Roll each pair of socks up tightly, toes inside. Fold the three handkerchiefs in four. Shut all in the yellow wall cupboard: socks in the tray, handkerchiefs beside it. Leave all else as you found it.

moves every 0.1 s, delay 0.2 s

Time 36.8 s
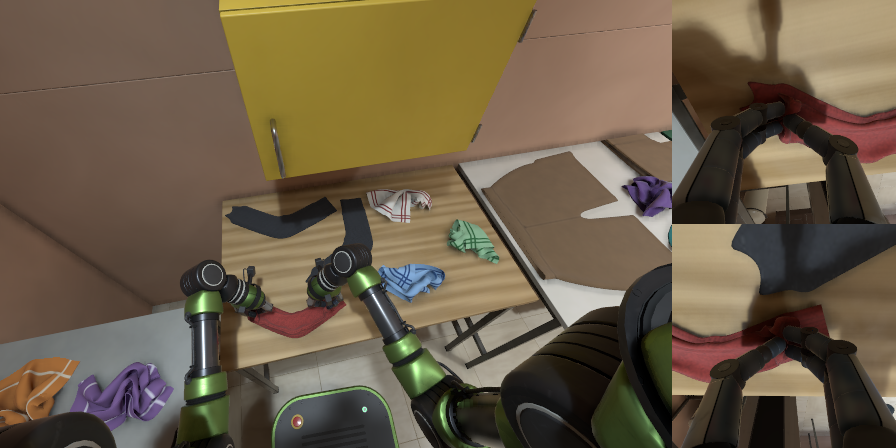C554 R493703326500600500595500531000t500491644i512509645m488509645e552656256 L444703321499600505600501492001t500509644i512491645m488491645e445656235 E491554

R501500499t500498500 L499500500
R502500500t500497500i500503500m500503500 Lt500503500i500498500m500497500
R503500500t500498500 L498499500i500498500
R503499500t500497500i500503500m500504500 L498499500t500503500i500497500m500496500
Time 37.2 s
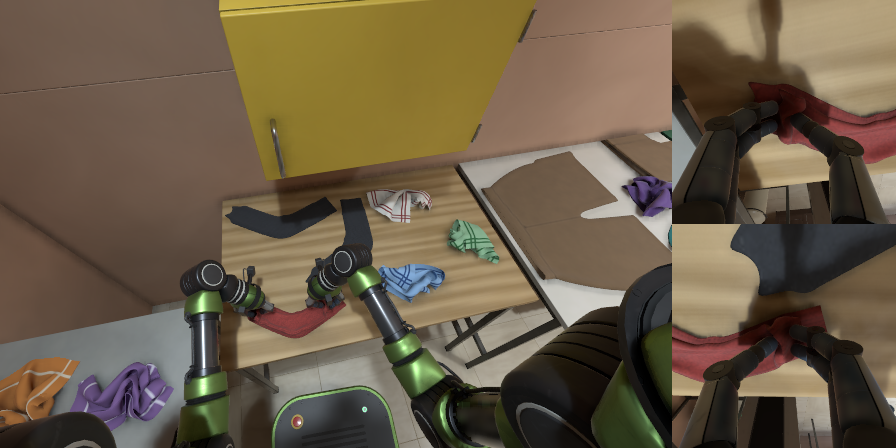C554 R493703326500600500595500531013t500484645i512515647m488514647e552656256 L444703321499600505600501492013t500516646i512485647m488486647e445656235 E491554

R503499500m500503500 L497499500
R503499500t500497500i500504500m500504500 L497499500t500503500i500496500m500497500
R504500501i500503500 L497499500
R504500501t500496500i500504500m500503500 L497499500t500504500i500496500m500497500
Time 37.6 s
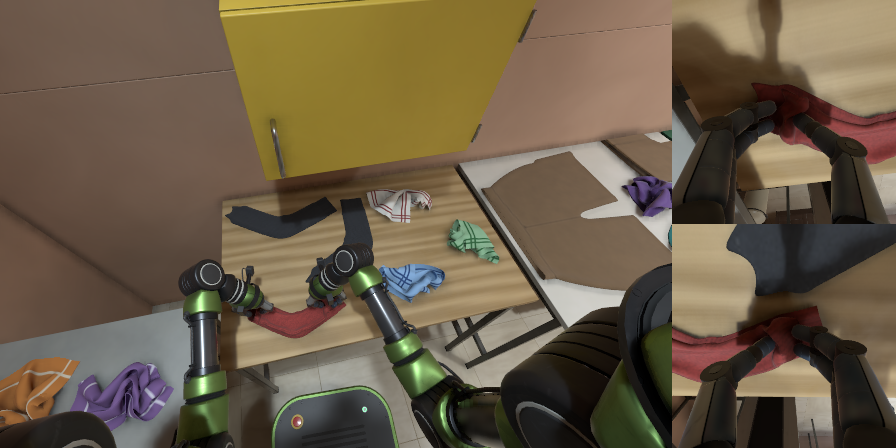C554 R494703326500600500595500531020t500481645i512517647m488518647e552656256 L443703321499600505600501492020t500519646i512482647m488482647e445656235 E491554

R504500501 L497500500
R504499501t500497500i500503500m500503500 L496500500t500504500i500497500m500496500
Rt500498500 L496500500
R503499500t500497500i500503500m500504500 L497499500t500503500i500497500m500496500
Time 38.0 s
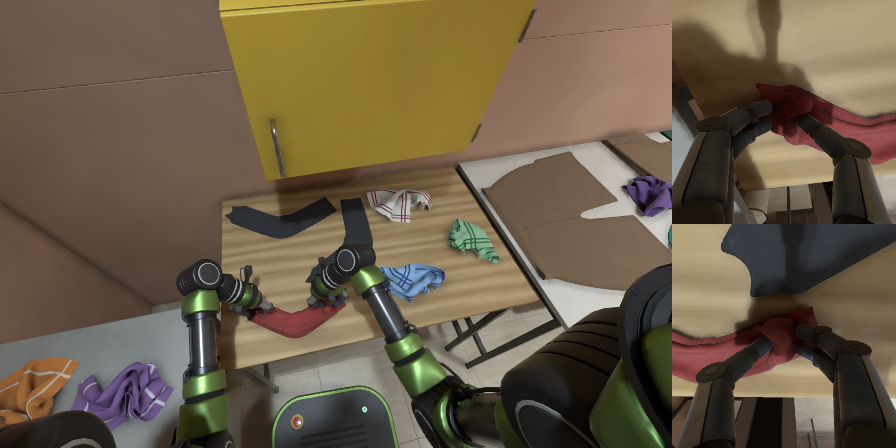C554 R496703327500600500595500531027t500477645i512521647m488521647e552656256 L442703321499600506600501492027t500523646i512479647m488479647e445656236 E491554

R503500500 L498499500
R503499500 L498498500
R503494500 L498494500
R502487500 L498487499
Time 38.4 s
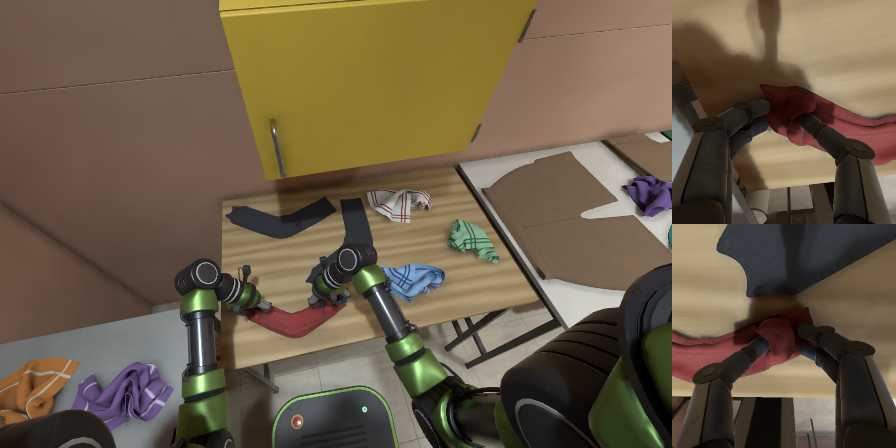C554 R497703327500600500595500531033t500474645i512524647m488525647e552656256 L441703321499600506600501492033t500526646i512476647m488475647e444656236 E491554

R501479500 L499479499
R501474500 L499474499
R501479499 L500479499
R501487499
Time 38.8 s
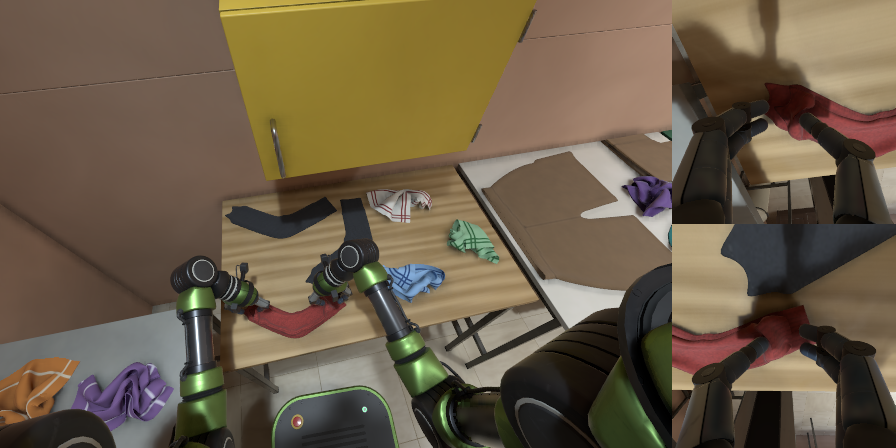C554 R497699327500600500595500531034t500474645i512525647m488525647e552656256 L440699321499600506600501492034t500526646i512475647m488475647e444656237 E491554

hold
hold
hold
R499500499499500503500 L503499501499499498500
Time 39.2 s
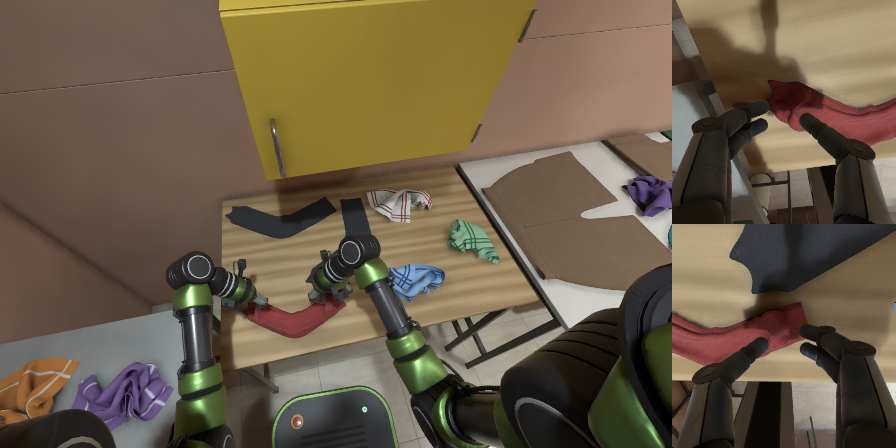C554 R497695327500600500595500531034t500474645i512525647m488525647e552656257 L440695321499600506600501492034t500526646i512475647m488475647e444656237 E491554

R497500498498501505500 L506499502499498495500
R496500498497501508500 L509500504499497493500
R495500498497501510500 L509500504499496492500
R495500498497501511500 L509500504498496492500
R495501497497501511500 L509501503498495491500
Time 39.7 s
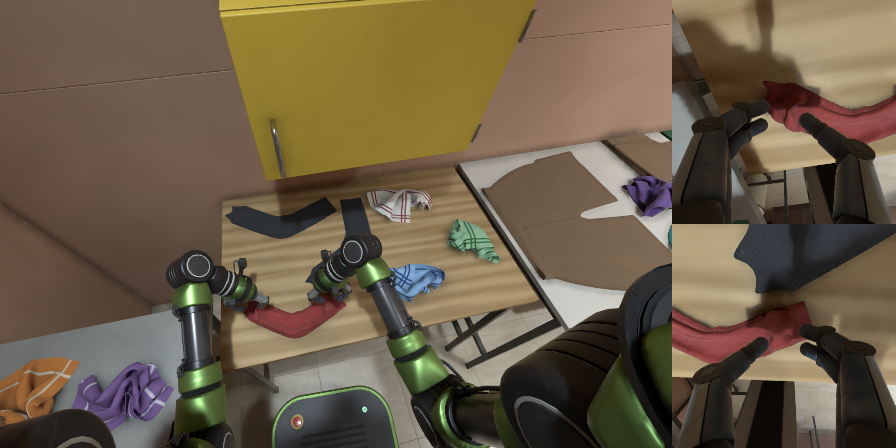C554 R496695327495600498595505531034t500474645i512525647m488525647e552656257 L442695322503600504600497494034t500526646i512475647m488475647e444656238 E491554

R496501497496501512500 L508502503498495491500
R497502498496501512500 L507502502498495491500
R498502499496501512500 L505503502498495491500
R499502499497501512500 L504503501499495491500
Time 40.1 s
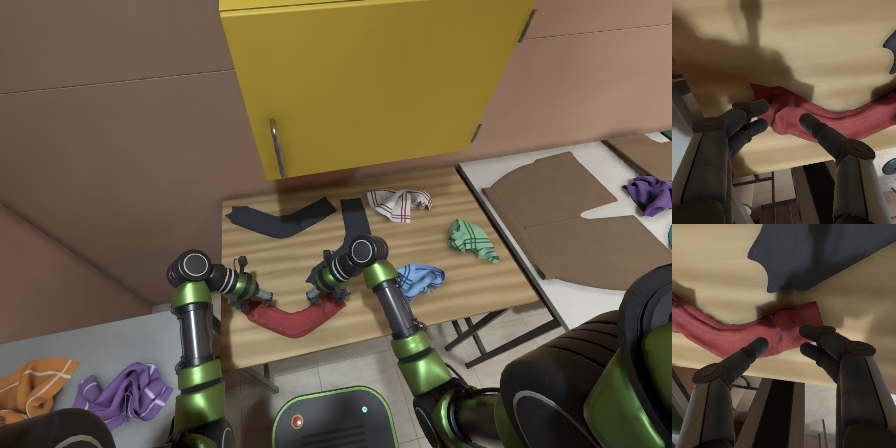C554 R494695326483598495594518529034t500474645i512525647m488525647e553656255 L445695324513599503599487500034t500526646i512475647m488475647e443656240 E491554

R500503499497501511500 L503505501499495492500
R500505499497501509500 L501507500499496494500
R500511499498500506500 L501512499499498496500
R500516499 L501515499
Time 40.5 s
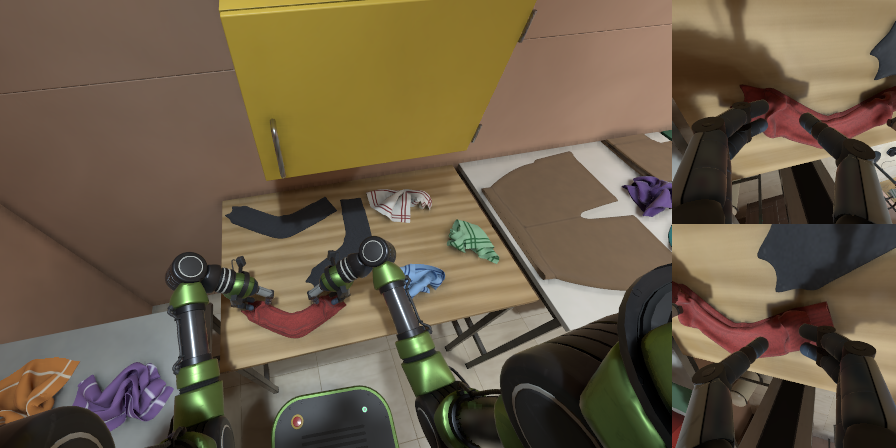C554 R493696326469595491591532527034t500474645i512525647m488525647e553656254 L447696324523597502597477505034t500526646i512475647m488475647e443656240 E491554

R500514499 L501513499
hold
R501503499 L500502499
hold
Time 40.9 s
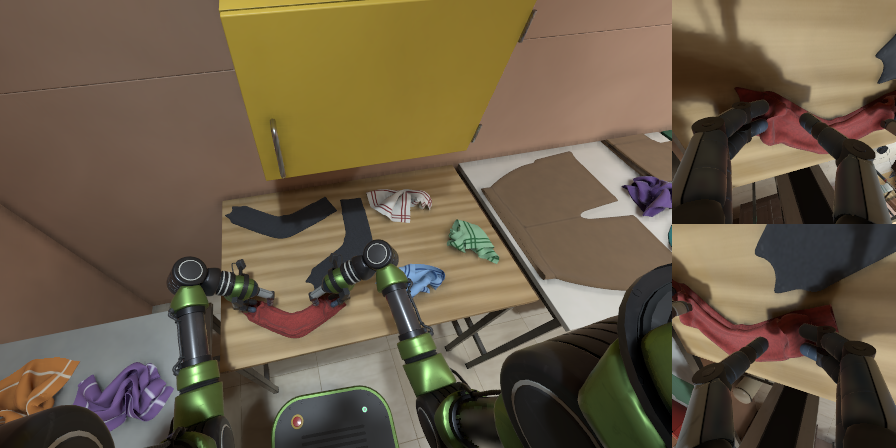C554 R493700326464593489589537527034t500474645i512525647m488525647e553656254 L447701324526597501596474507034t500526646i512475647m488475647e443656240 E491554

hold
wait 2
R500501499 L500501499
R500502499 L501503499
L501503499
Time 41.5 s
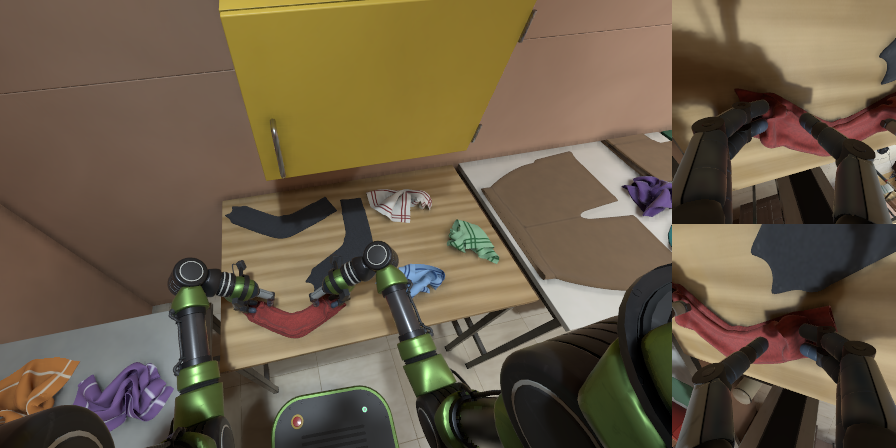C554 R493701326464593489589537527034t500474645i512525647m488525647e553656254 L447701324526597501596474507034t500526646i512475647m488475647e443656240 E491554

R500501499 L501503499
hold
R500501499 L501502499
hold
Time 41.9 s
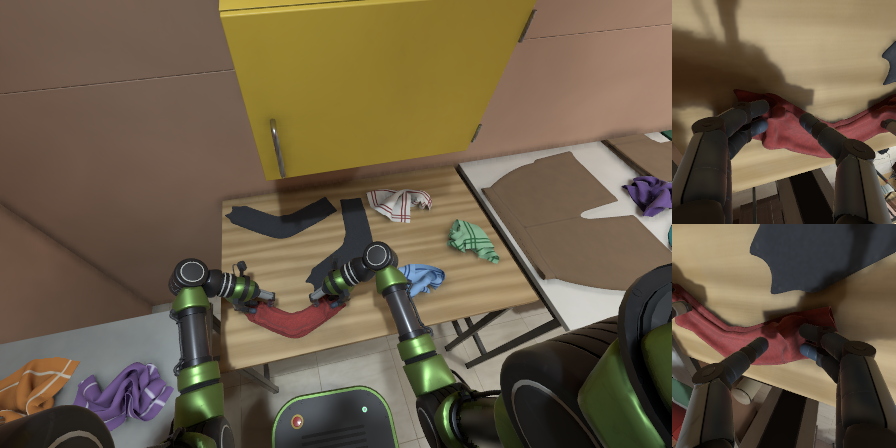C554 R493702326464593489589537527034t500474645i512525647m488525647e553656254 L447702324526597501596474507034t500526646i512475647m488475647e443656240 E491554

L501502499
R500500499
hold
Li500499500
hold
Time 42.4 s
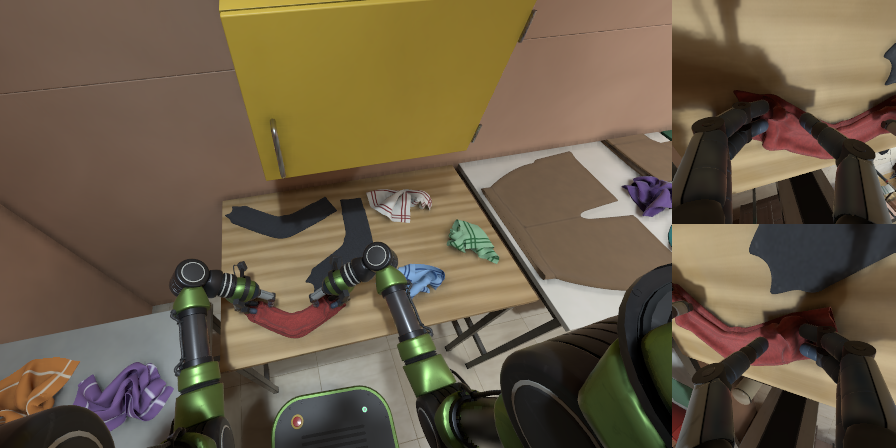C554 R493702326465593489589537527034t500474645i512525647m488525647e553656254 L447703324526597501596474507033t500526646i512476646m488476646e443656240 E491554

Lm500499501
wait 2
R503500500 L499501497i500499500m500498501
R504500500 L498501496
R506501500 L497501495
R506501500 L497501494m500497501
R506501500i500501500m500501500 L497501494
R506501500 L497501494
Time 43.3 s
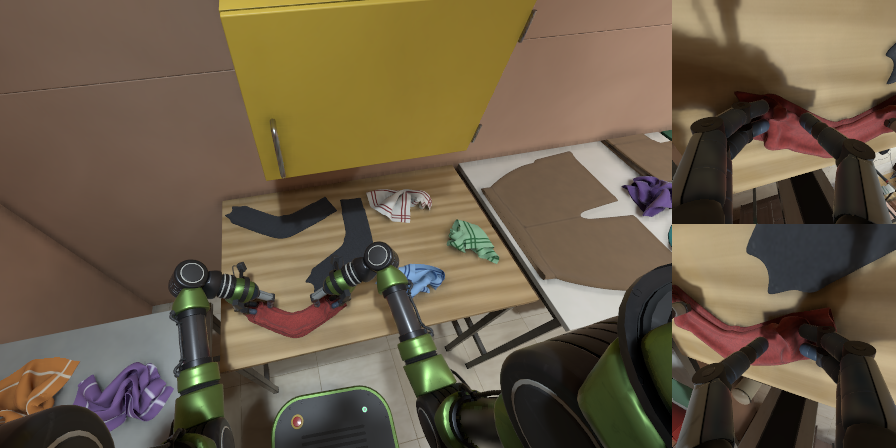C554 R494702326464593489589537527034t500474645i512524647m488525647e553656254 L447703324526597501596474507033t500526646i512475646m488477646e443656240 E491554

R506501500 L497502494m500495502
R506502500 L496502494
R506502500i500502500 L496502494i500499501
R506502500m500503501 L496502494m500493502
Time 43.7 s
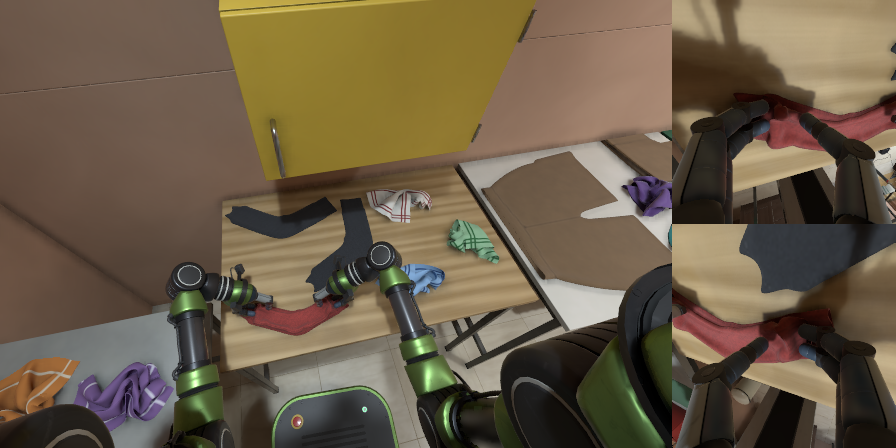C554 R496703326464593489589537527033t500474645i512524646m488524646e553656254 L445703322526597502596474507033t500526646i512475646m488477646e443656239 E491554

R507501500i500503501 L497502494
R507502500i500504501m500505501 L497502494m500491502
R507502500i500505501 L496502494
R506502500 L496502493i500497501m500490502
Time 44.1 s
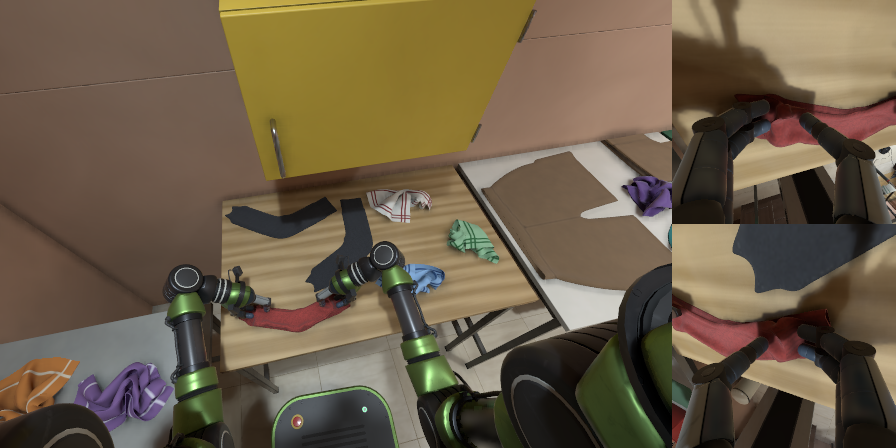C554 R498703327464593489589537527032t500474645i512523646m488522646e553656254 L444703321526597502596474507032t500526646i512476647m488478646e444656238 E491554

R506502500i500506502m500507502 L496502493
R506502500 L497502494m500489502
Ri500507502m500508502 Li500496501m500489502
Ri500508502 Lm500488502
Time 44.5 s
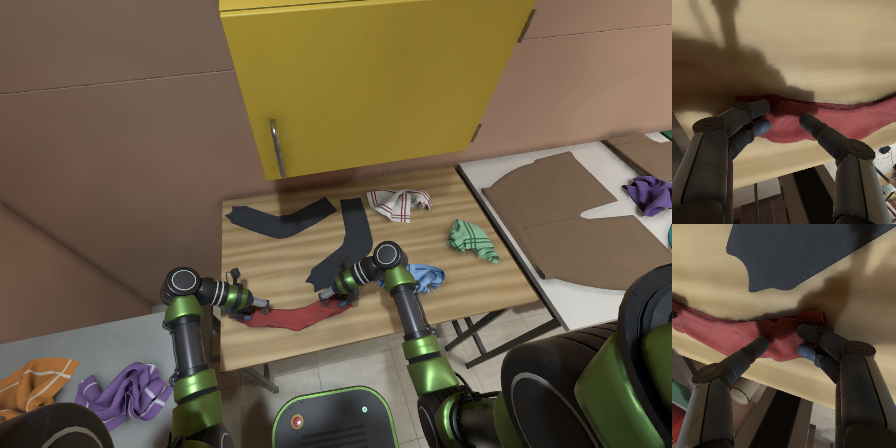C554 R496704329464593489589537527031t500474645i512522646m488522646e550657255 L440704321526597502596474507032t500526646i512476647m488478646e441657239 E491554

Rm500509502
Ri500509502 Lm500488502
Ri500510502m500510502 Lm500488502
Rm500510503 L500499499t500499500i500497500
Ri500510502m500511503 L499495499
Ri500511502 L498490498
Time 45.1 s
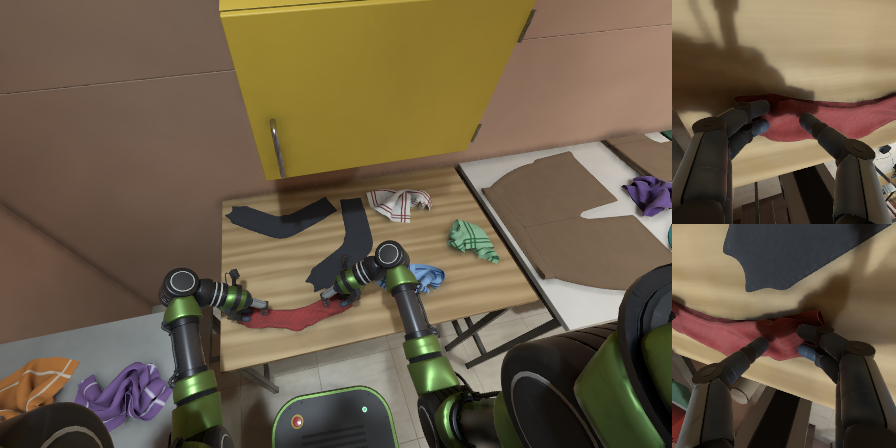C554 R497704329464593489589537527032t500474645i512523646m488523646e550657255 L439704321526597502596474507033t500526646i512476647m488476646e441657239 E491554

Rm500511502 L497491498500499502500i500501500
Rm500511502 L497493498500499505500i500503500m500501500
Ri500509502m500511502 L497496499500499508500m500506499
Rm500511502 L496498499499499509500m500507499
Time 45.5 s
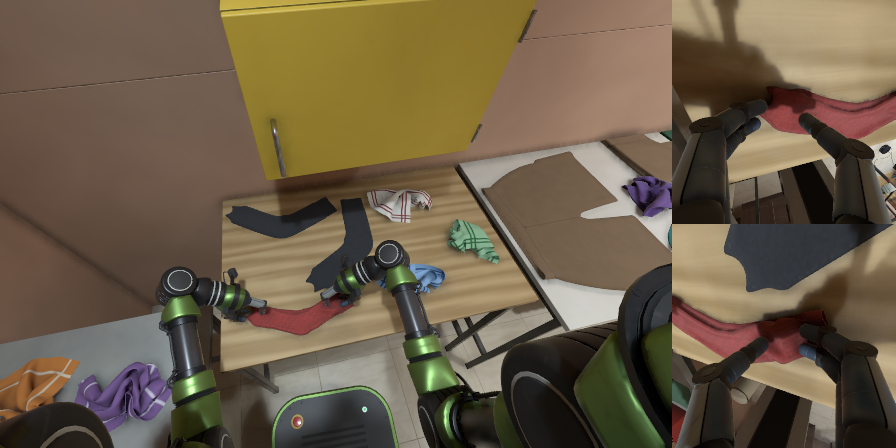C554 R497704329465593489589537527034t500474645i512525646m488524646e550657255 L439702320525597501597475508038t500525646i512474647m488466648e441657239 E491554

Ri500509503 L495499499499498510500m500507499
L495500499499498510500t500497499i500502499m500503499
L494500499500498510500t500494499i500505499m500504499
L494499499500499510500t500499500i500501500m500503500
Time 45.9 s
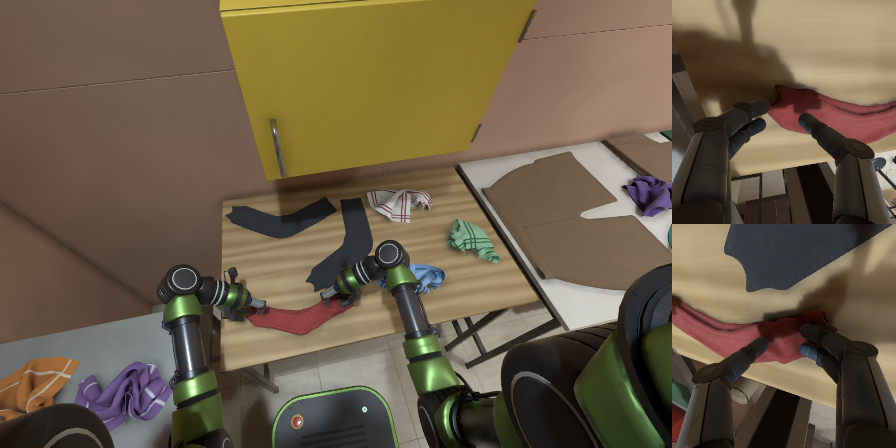C554 R497704329465593489589537527034t500474645i512525647m488525647e550657256 L437702320515599501598485510033t500525646i512476647m488473647e441657238 E491554

L494500499499499509500t500502500
L495500499499499508500
L496500499
Rm500509502 L498500499500500503500i500499500
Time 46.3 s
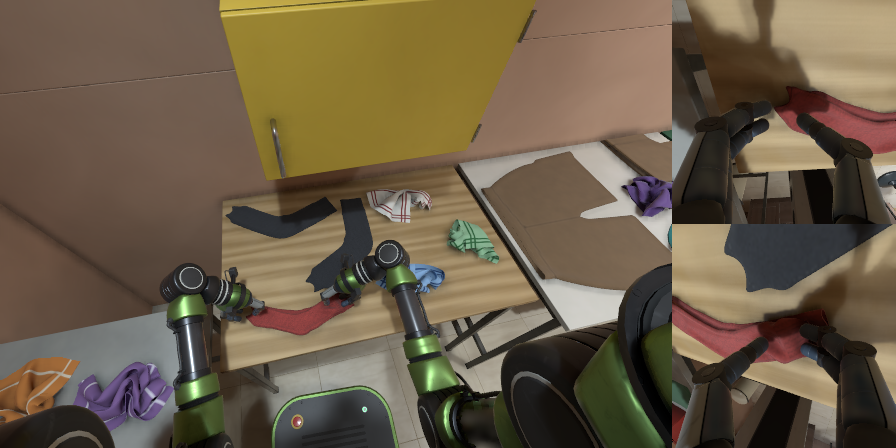C554 R497704329465593490589537527035t500474645i512525647m488526647e550657256 L435702320504600500599496511029t500523645i512478646m488476647e442657236 E491554

Ri500508502
hold
hold
L501499500
Rm500508502
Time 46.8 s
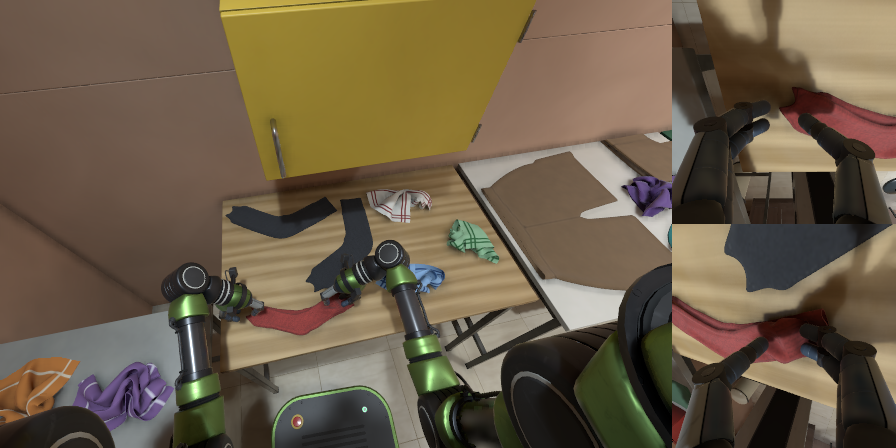C554 R497704329465593490589537527035t500474645i512525647m488526647e550657256 L434702320500600500599500511031t500525645i512477647m488477647e442657236 E491554

Ri500508501
hold
L503500500
L507500502500502500500
L511500504500504500500
L513500506500506500500
Rm500508502 L514500506500507500500
